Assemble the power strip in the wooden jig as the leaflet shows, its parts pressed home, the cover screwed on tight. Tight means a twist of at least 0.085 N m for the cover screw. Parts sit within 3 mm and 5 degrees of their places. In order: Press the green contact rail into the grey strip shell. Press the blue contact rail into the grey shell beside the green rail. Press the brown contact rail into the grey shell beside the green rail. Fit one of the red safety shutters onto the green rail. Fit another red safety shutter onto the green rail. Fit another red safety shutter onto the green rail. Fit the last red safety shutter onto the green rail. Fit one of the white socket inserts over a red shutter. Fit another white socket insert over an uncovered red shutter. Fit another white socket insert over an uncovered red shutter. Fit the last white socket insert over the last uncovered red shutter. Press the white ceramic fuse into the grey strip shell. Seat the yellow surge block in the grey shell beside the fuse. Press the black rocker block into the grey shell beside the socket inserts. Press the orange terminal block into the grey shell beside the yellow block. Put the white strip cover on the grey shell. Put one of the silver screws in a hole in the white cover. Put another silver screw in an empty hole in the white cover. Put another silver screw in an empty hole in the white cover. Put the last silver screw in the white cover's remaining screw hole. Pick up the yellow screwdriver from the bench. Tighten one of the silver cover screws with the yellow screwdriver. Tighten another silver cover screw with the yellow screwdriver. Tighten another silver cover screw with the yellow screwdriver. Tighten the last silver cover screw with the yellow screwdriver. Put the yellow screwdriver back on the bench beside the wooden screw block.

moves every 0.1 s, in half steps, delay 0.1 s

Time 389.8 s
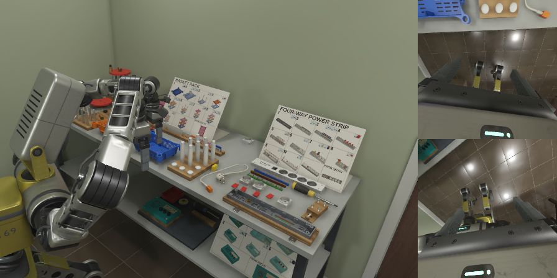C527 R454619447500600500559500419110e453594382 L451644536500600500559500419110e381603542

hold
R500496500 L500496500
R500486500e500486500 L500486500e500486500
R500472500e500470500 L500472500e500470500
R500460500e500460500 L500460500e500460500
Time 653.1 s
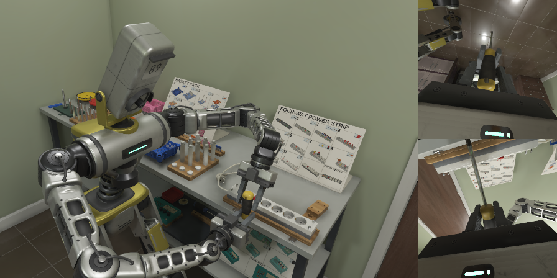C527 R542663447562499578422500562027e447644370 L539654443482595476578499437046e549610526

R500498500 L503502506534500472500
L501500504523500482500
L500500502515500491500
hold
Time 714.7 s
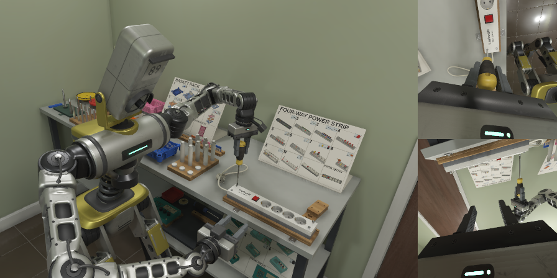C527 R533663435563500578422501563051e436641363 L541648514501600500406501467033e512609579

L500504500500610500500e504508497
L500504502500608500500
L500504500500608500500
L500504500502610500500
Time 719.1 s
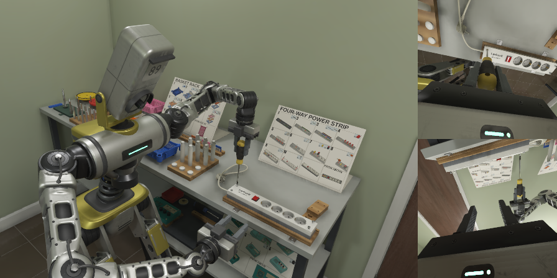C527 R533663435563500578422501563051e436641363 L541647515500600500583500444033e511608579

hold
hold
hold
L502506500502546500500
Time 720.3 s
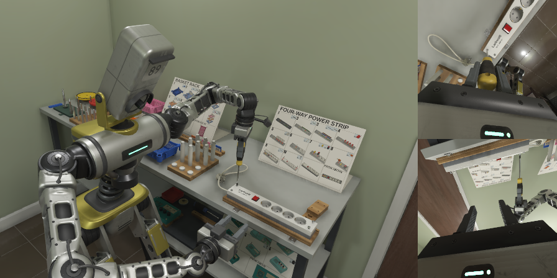C527 R533663435563500578422501563051e436642363 L541648515500600500449500414033e512609579

L500504500500608500500
L500504500502610498500
L500504500502610500500
L500504500500608500500
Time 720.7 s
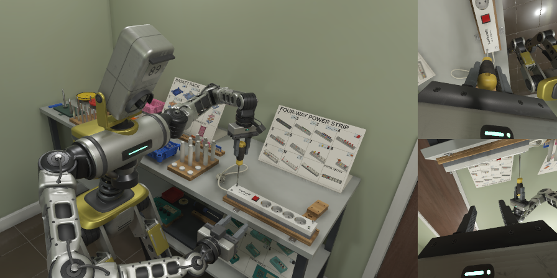C527 R533663435563500578422501563051e436642363 L541648514500600500403500477033e512610578

L500504500500608500500
L500504500500610498500
L500504500500610500500
L500504500500608500500
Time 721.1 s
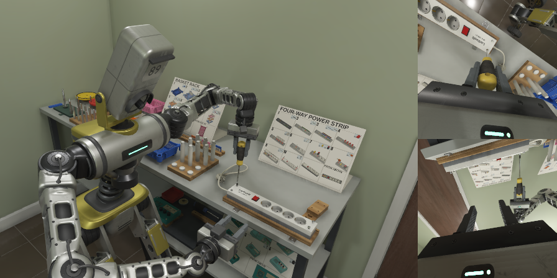C527 R533663435563500578422501563051e436642363 L541648514500600500416500555033e512610578

L500504502500608500500
L500504502500610498500
L500504502500608498500e502508498
L500504500502608500500
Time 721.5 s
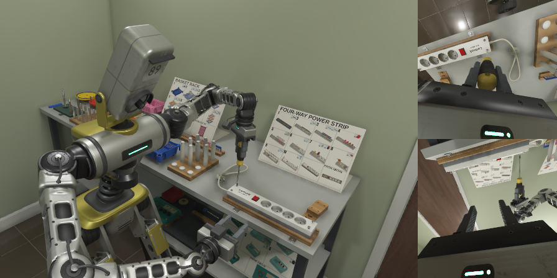C527 R533663435563500578422501563051e436641363 L541648515500600500481500598033e512611579

L502504500502610500500
L500504502500610500500
L500504502500600500500
L500504502500564500500
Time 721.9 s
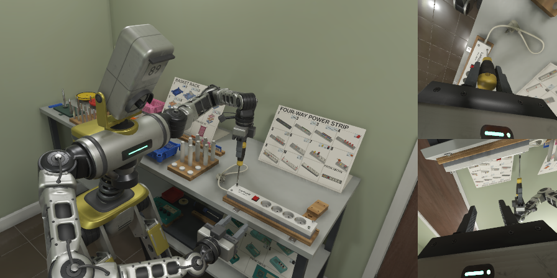C527 R533663435563500578422501563051e436641363 L541648515500600500556500583033e512612579

hold
hold
hold
hold
L500496500500496500500
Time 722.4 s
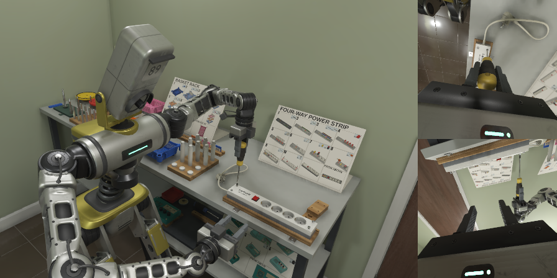C527 R533663435563500578422501563051e436641363 L541648515500600500564500577033e512612579

L500490500500484500500
L500492500500448500500
L502496500500412500500
L502498500500398500500
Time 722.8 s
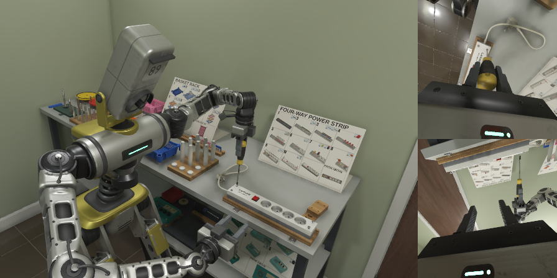C527 R533663435563500578422501563051e436641363 L541647515500600500532500595033e513611578

L500500498500396500500
L500500498500394500500e502502500
L500500500500394500500
L500500500500394500500
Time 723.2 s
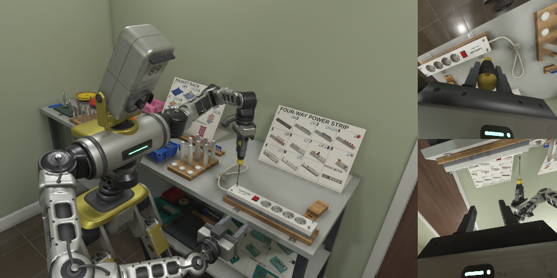C527 R533663435563500578422501563051e436642363 L541647515500600500455500589033e513611578

L500500500500394500500
L500500500500394500500
L502498500500394500500
L502498500500396500500e504500497
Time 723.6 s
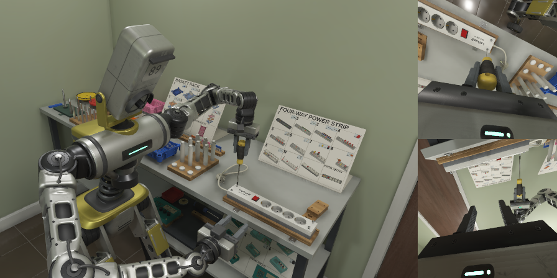C527 R533663435563500578422501563051e436642363 L541647515500600500404500529033e512610578

L500500500500396500500
L500500500500394500500
L500500500500394500500
L500500500500394500500e500504502
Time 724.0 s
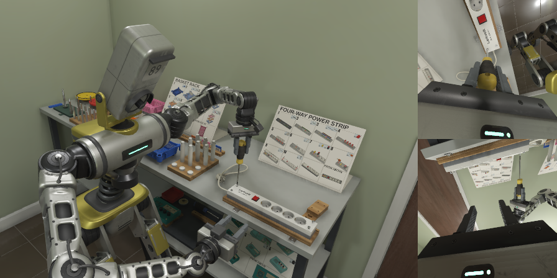C527 R533663435563500578422501563051e436641363 L541647515500600500412500453033e512609578

L500500500500394500500
L500500502500394500500
L500500502500394500500
L500498502500394498500
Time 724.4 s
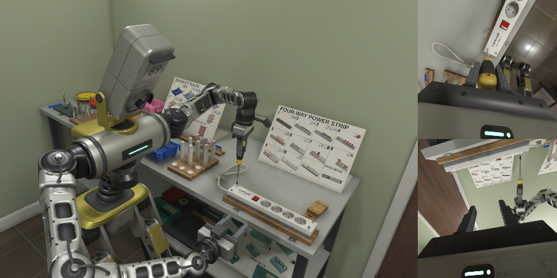C527 R533663435563500578422501563051e436641363 L541647515500600501473501404033e512609578

L500498500500396498500
L500500500498396500500
L500500500498394500500
L498500502500394500500e498498500
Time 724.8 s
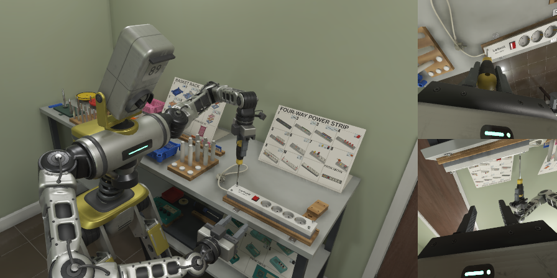C527 R533663435563500578422501563051e436641363 L541647515500600500549500413033e511607579

L498500500500402500500
L500506500500438500500
L500512500500478500500
hold
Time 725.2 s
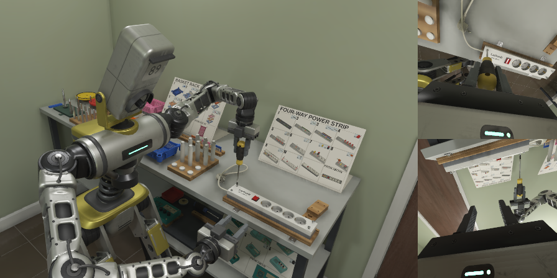C527 R533663435563500578422501563051e436641363 L541648515500600500584500445033e510607579

hold
L500504502
hold
L500504500500508500500
L500504500502544500500
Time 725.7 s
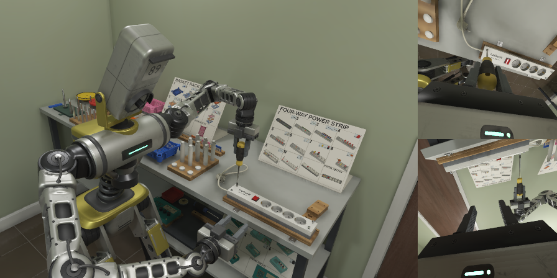C527 R533663435563500578422501563051e436641363 L541648515501600500583499445033e510607579

L500504500502584500500
L502504500502604502500
L502504500502610502500
L500504502500610500500e502512500
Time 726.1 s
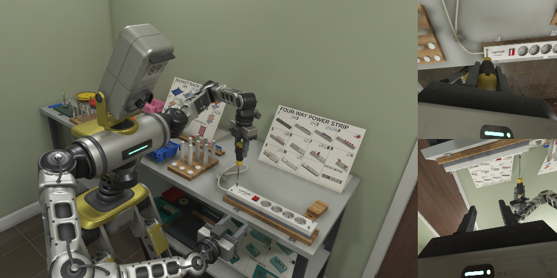C527 R533663435563500578422501563051e436641363 L541648515500600500537500407033e511607579

L500504502500608500500
L500504500502608500500
L500504500502610500500
L500504500502610500500
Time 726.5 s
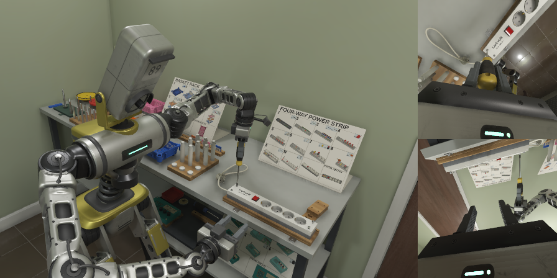C527 R533663435563500578422501563051e436641363 L541648515500600499458500409033e511609579

L500504500502608500500
L500504500502608500500
L500504500502610500500
L500504500502610500500
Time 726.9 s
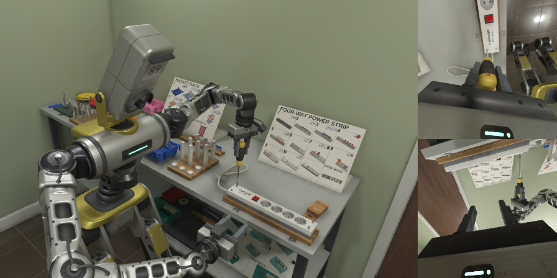C527 R533663435563500578422501563051e436641363 L541648515500600500406500467033e512609579

L500504502502608500500
L500504502502608500500
L500504502502610500500e502510502
L500504502502610500500
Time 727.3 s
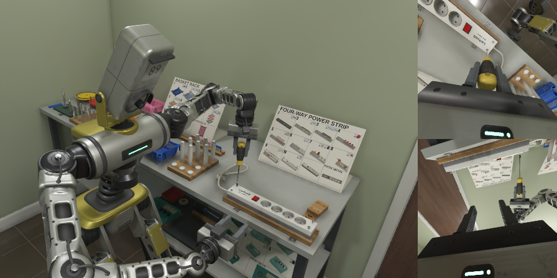C527 R533663435563500578422501563051e436641363 L541648515500600500411500545033e512610579

L500504502502608500500
L500504502500608500500
L500504502500610500500
L500504502500610500500
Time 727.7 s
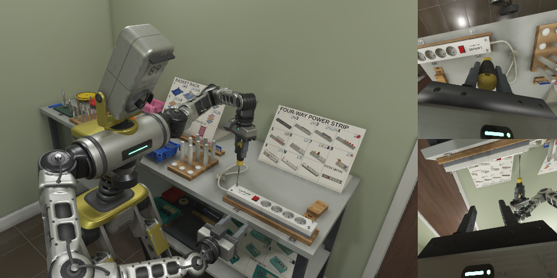C527 R533663435563500578422501563051e436641363 L541648515500600500471500596033e512611579

L500504500502610500500
L500504500502608500500
L500504502500602500500
L500504502500564500500
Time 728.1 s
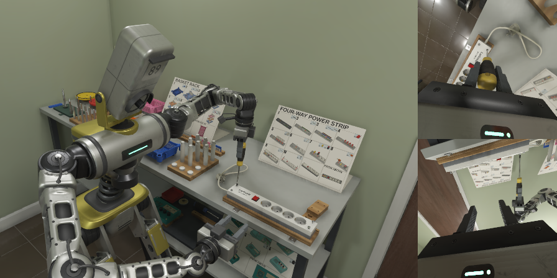C527 R533663435563500578422501563051e436641363 L541648515500600500548500587033e512611579

L500504502500524500500
hold
hold
hold
